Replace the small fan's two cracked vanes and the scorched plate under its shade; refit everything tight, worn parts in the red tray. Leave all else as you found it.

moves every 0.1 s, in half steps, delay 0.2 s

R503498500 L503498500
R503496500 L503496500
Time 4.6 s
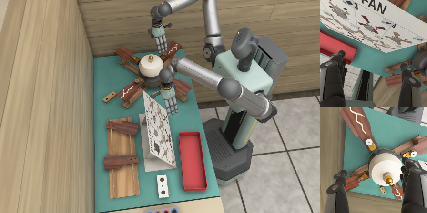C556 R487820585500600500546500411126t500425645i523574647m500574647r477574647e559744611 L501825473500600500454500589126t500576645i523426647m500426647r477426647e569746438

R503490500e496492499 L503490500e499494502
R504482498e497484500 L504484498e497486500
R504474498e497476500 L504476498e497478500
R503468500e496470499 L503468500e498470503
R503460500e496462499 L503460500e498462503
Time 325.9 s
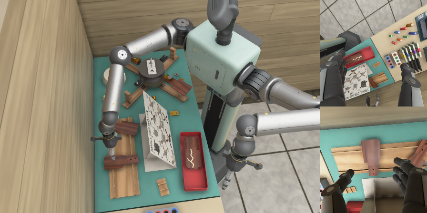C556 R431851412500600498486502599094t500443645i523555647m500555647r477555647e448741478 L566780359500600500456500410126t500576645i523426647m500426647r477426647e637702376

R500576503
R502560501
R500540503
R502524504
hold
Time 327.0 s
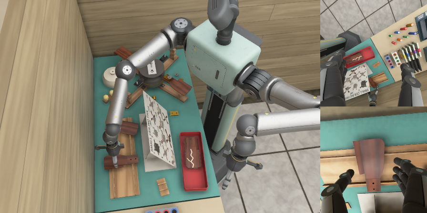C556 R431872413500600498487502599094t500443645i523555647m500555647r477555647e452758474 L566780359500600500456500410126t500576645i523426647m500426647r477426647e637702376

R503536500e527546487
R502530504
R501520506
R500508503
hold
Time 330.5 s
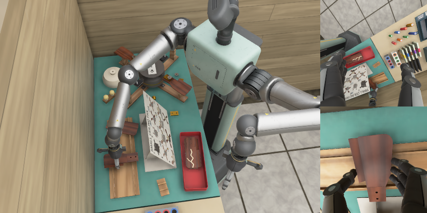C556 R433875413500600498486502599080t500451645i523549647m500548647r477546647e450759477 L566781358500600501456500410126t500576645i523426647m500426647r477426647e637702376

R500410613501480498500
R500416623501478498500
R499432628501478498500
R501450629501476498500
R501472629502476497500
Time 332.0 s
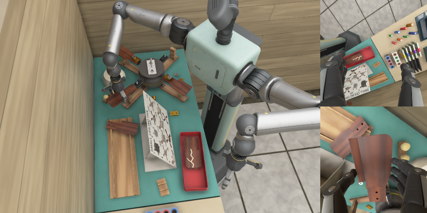C556 R430848508501600498432503574080t500451645i523549647m500548647r477546647e447745577 L566780359500600500456500410126t500576645i523426647m500426647r477426647e637702376

R501504584500482500500
R500504559502488501500
R500504534502494501500
R501502516
hold
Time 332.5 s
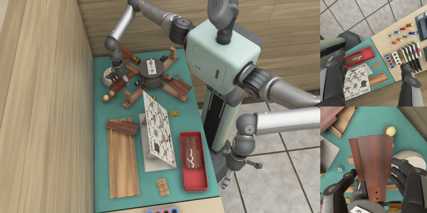C556 R430849530502600498422503563080t500451645i523549647m500548647r477546647e460749591 L566780359500600500456500410126t500576645i523426647m500426647r477426647e637702376

hold
hold
hold
hold
R504500498
R505500496
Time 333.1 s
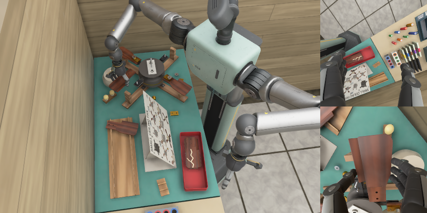C556 R430849532502600499422502562080t500451645i523549647m500548647r477546647e461749592 L566780359500600500456500410126t500576645i523426647m500426647r477426647e637702376

hold
hold
hold
R515500489
R530502479
R536502474499500502500
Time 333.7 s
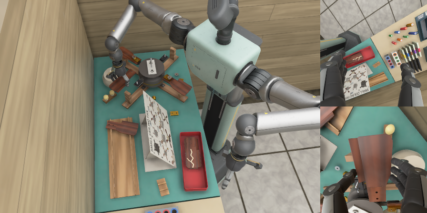C556 R430849531502600499422502562080t500451645i523549647m500548647r477546647e460749592 L566780359500600500456500410126t500576645i523426647m500426647r477426647e637702376

R534502473
R536502474
R533502475
R529502477497500500500
R524502483
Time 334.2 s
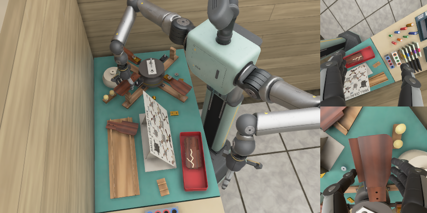C556 R439851524501600498422502562080t500451645i523549647m500548647r477546647e457748589 L566780359500600500456500410126t500576645i523426647m500426647r477426647e637702376

R516502492
hold
hold
hold
R502500501
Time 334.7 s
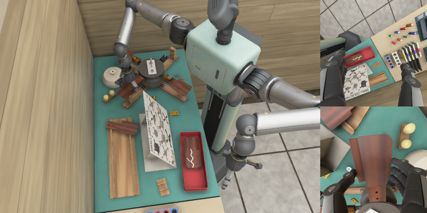C556 R443851521501600497422503562080t500451645i523549647m500548647r477546647e456748588 L566780359500600500456500410126t500576645i523426647m500426647r477426647e637702376

R502502501
R502504501
R502504501502500501500
R502504501
R502504501
R502502501
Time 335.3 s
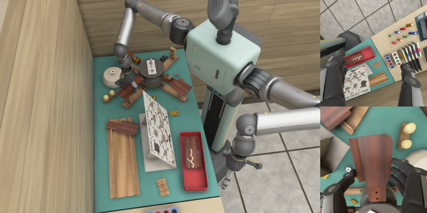C556 R443853521501600498422502562080t500451645i523549647m500548647r477546647e455748587 L566780359500600500456500410126t500576645i523426647m500426647r477426647e637702376

R502502501
R502502501
hold
hold
hold
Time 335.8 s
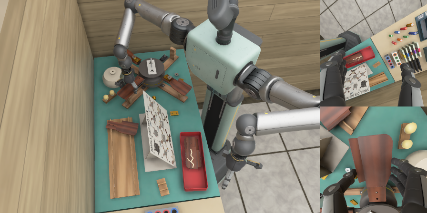C556 R443854521501600498422502562079t500451645i523549647m500548647r477546647e455748586 L566780359500600500456500410126t500576645i523426647m500426647r477426647e637702376

R502500501
R502506501498502499500
R502510501497502498500
R502510501
R502508501
R503506500
R503504500
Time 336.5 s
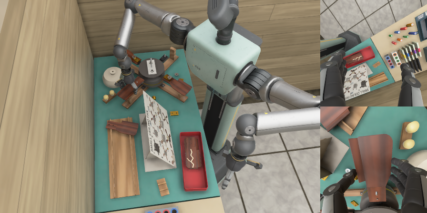C556 R443856521502600496422504563079t500451645i523549647m500548647r477546647e455748586 L566780359500600500456500410126t500576645i523426647m500426647r477426647e637702376

R502504501
R503504502
R503504502
R502502501
R502504501
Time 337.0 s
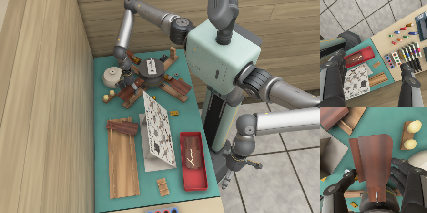C556 R443858521502600496422504563080t500451645i523549647m500548647r477546647e454748586 L566780359500600500456500410126t500576645i523426647m500426647r477426647e637702376

R502498501
hold
hold
hold
hold
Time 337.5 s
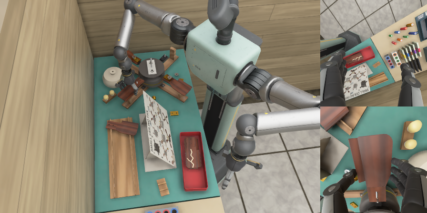C556 R443858521502600496422504563079t500451645i523549647m500548647r477546647e454749586 L566780359500600500456500410126t500576645i523426647m500426647r477426647e637702376

hold
Rt500508500i500495500m500495500r500497500
Rt500499500i500499500m500500501r500500501
Ri500501500m500501500r500501500
Ri500501500r500501500
Rt500499500i500501500m500501500r500501500
Ri500502500m500501500r500502500
Rt500495500i500505500m500505500r500505500
Rt500493500i500506500m500506500r500508500
Rt500495500i500504500
Ri500501500m500502500
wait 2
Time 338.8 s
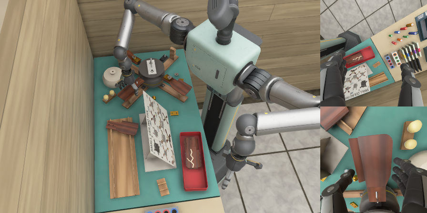C556 R443858521502600496422504563094t500443645i523556647m500555647r477554647e454748586 L566780359500600500456500410126t500576645i523426647m500426647r477426647e637702376

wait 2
R502490501
R502478501
R501464498499502502500
R500456497500508500500
R496462492500522500500
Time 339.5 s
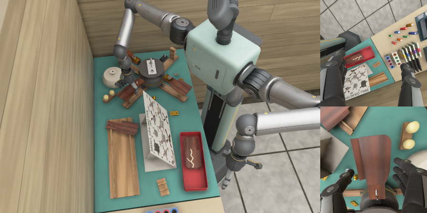C556 R443855521502600496422503563095t500443645i523555647m500555647r477555647e455748587 L566780359500600500456500410126t500576645i523426647m500426647r477426647e637702376

R493476485500538500500
R489488477502554501500
R485496472502566501500
R485498469500574500500
R485498469500576500500
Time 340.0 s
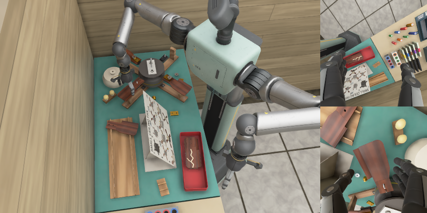C556 R440848516500600497454503589095t500443645i523555647m500555647r477555647e453747584 L566780359500600500456500410126t500576645i523426647m500426647r477426647e637702376

R485498469500578500500
R488498469499578502500
R489498467499578502500
R489498467500580500500
R491500469500578500500e472492457
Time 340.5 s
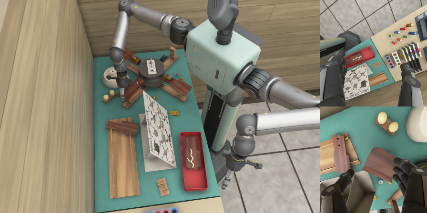C556 R436848507498600497525503597095t500443645i523555647m500555647r477555647e446746575 L566780359500600500456500410126t500576645i523426647m500426647r477426647e637702376

R492500467499578502500
R492496467499580502500
R495498469500578500500
R493500468500578500500
R495502467499578502500
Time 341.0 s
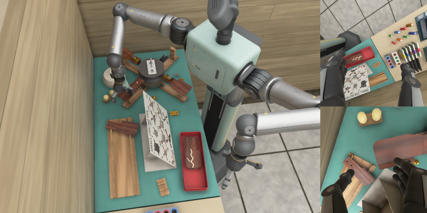C556 R434848498497600499583503555095t500443645i523555647m500555647r477555647e440746565 L566780359500600500456500410126t500576645i523426647m500426647r477426647e637702376

R497506466499578502500e481500454
R499512467500578500500e482500453
R499518467499578502500e484504454
R500524466497580500500
R499530467497580500500
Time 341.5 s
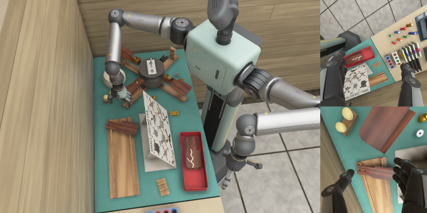C556 R433851488497600501599503486095t500443645i523555647m500555647r477555647e436746553 L566780359500600500456500410126t500576645i523426647m500426647r477426647e637702376

R499534467499578502500
R502538467499576502500
R506542465499578502500
R507542466499578502500
R507540466499578502500e498530454
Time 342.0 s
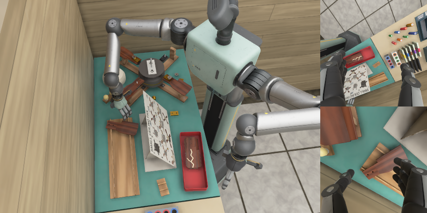C556 R433861479498600502564503423095t500443645i523555647m500555647r477555647e433753541 L566780359500600500456500410126t500576645i523426647m500426647r477426647e637702376

R506534467497578500500e500526456
R507528466497576500500e501524461
R507520470499566502500
R506516475499558502500
R506510485499540502500
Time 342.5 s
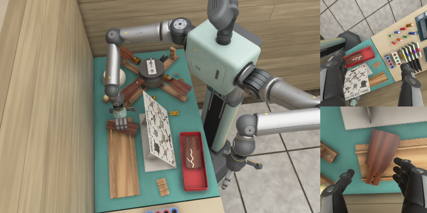C556 R434870470500600503505503400095t500443645i523555647m500555647r477555647e433759532 L566781359500600500456500410126t500576645i523426647m500426647r477426647e637702376

R505506494499524502500
R502502497
hold
hold
R502498501500500500500
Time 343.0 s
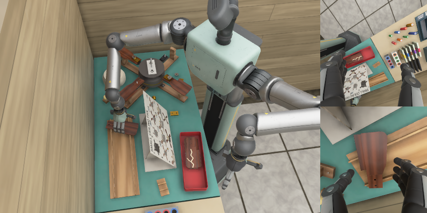C556 R435872466500600502478502403095t500443645i523555647m500555647r477555647e434763528 L566780359500600500456500410126t500576645i523426647m500426647r477426647e637702376

hold
R500500503
R498516506
R497532508500498500500
R498540506
R500540503
R502530501
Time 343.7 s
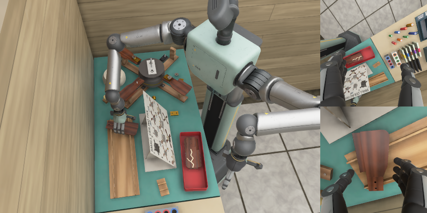C556 R435877467500600502478503402095t500443645i523555647m500555647r477555647e434764528 L566780359500600500456500410126t500576645i523426647m500426647r477426647e637702376

R502520501
R500508503
R500502503
hold
hold
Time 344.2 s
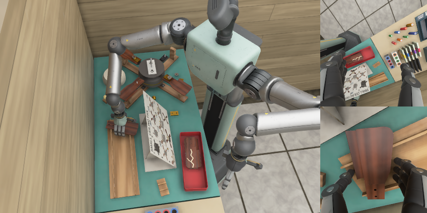C556 R435883467500600502479502402095t500443645i523555647m500555647r477555647e435768526 L566780359500600500456500410126t500576645i523426647m500426647r477426647e637702376

Rt500505500i500497500m500498500r500499500
Rt500509500i500493500m500495500r500495500
Rt500511500i500491500m500491500r500492500
Rt500509500i500490500m500489500r500490500
Rt500498500i500500499m500501500r500502500
Rt500501500i500498500m500501500r500502500
Rt500508500i500495500m500498500r500499500
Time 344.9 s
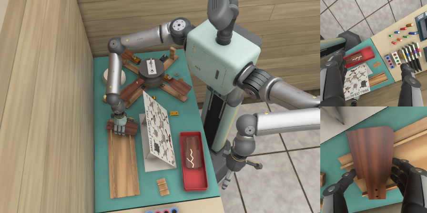C556 R435883467500600502479502402081t500450645i523549647m500549647r477548647e435768526 L566780359500600500456500410126t500576645i523426647m500426647r477426647e637702376

Rt500514500i500492501m500494500r500494500
hold
Rt500514499i500488500m500490500r500493500
Ri500487500m500489500
Ri500486499r500495499
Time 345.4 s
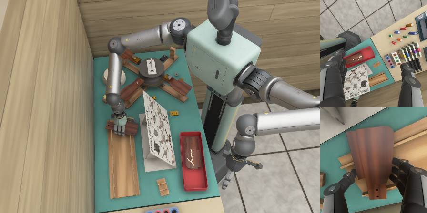C556 R435883467500600502479502402079t500452646i523550647m500549647r477544647e435768526 L566780359500600500456500410126t500576645i523426647m500426647r477426647e637702376

Rt500514498r500496499
Rt500515499
hold
R502496501
R502492501
R502486501
R500480503
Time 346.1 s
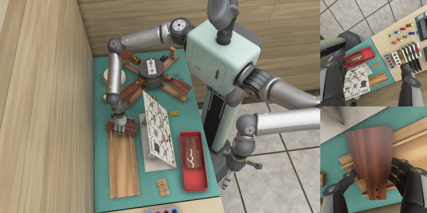C556 R435882467500600502479502402079t500451645i523548646m500548647r477542647e435768526 L566780359500600500456500410126t500576645i523426647m500426647r477426647e637702376

R500466503500498500500e495478504
R501450506500494500500e493470510
R499432512500486500500e492462521
R497418525500470500500e493456534
R496408536500452500500e495450548
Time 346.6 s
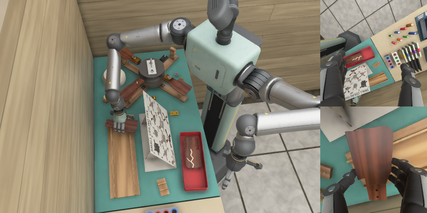C556 R434872468500600502484502401079t500451645i523548646m500548647r477542647e434762530 L566781359500600500456500410126t500576645i523426647m500426647r477426647e637702376

R494406550501436498500e500448559
R494406557501426498500e504450562
R492408559501422498500e510450569
R491408560501420498500e513440564 Le494498501
R491408560503420500500e518438560
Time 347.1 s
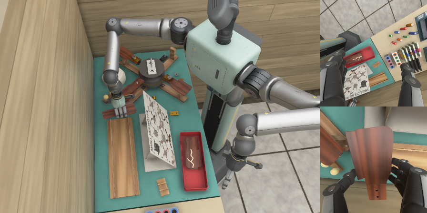C556 R432847481499600501542502409079t500451645i523548646m500548647r477542647e434748548 L566780359500600500456500410126t500576645i523426647m500426647r477426647e637702376

R493414554503426500500e521446557
R495426548501434498500e523460551
R496442536501448498500
R497462525503466500500
R498480513503482500500
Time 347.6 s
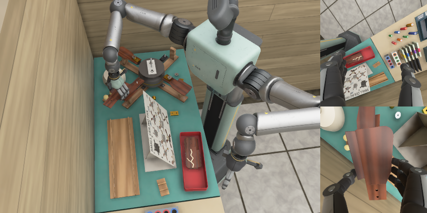C556 R430826494498600500588502453079t500451645i523548646m500548647r477542647e440736564 L566780359500600500456500410126t500576645i523426647m500426647r477426647e637702376

R499492504
hold
hold
hold
B499501498
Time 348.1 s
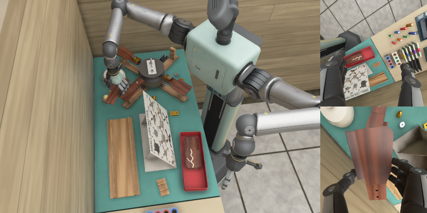C556 R430823496498600501592502460079t500451645i523548646m500548647r477542647e441736565 L566780359500600500456500410126t500576645i523426647m500426647r477426647e637702376

B497502490
B495505479
Ri500488500m500491499r500498500 B492508468
B489511459
B486514449
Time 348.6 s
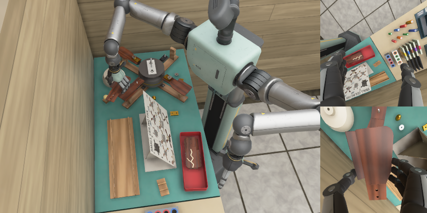C556 R432823504498600501589502455079t500451645i523548646m500548647r477542647e448736572 L560780359500600500451500413126t500576645i523426647m500426647r477426647e633702372

B485517441
R504496501 B484518435
B482519429
B481520424
B480521422
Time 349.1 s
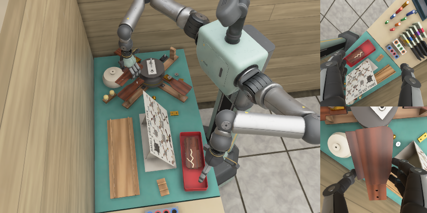C556 R448823531498600502578502438079t500451645i523548647m500548646r477543647e472736592 L544780364500600500435500424126t500576645i523426647m500426647r477426647e620702363

B480521421
B480522421
B481521424
B482520428
B483518433
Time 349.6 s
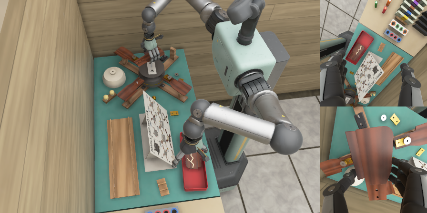C556 R479823564499600502557502418079t500451645i523548647m500548646r477543647e519736615 L522780376500600500415500447126t500576645i523426647m500426647r477426647e594702353

B485516439
B487514447
B489512456
B491509465
B493506475
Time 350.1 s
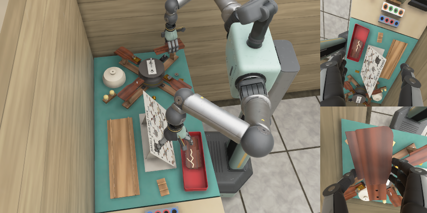C556 R508823583499600502536502407079t500451645i523548647m500548646r477543647e562736623 L507780389500600500405500468126t500576645i523426647m500426647r477426647e571702351

B496503487
hold
hold
hold
hold
